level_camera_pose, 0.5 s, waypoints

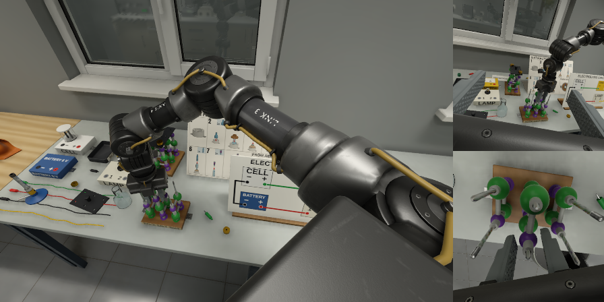R -239 592 382, 0 100 0, 98 0 21, 32. L -534 286 84, 43 7 90, 90 0 -43, 110. Base. Head -38 44. Camera 740, 0 69 72, 100 0 0
R440648345500600500598500521032 L366572271543507590590500457110 B500500500 E500500

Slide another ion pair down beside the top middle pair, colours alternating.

R442633347500600500597500523032 E501500
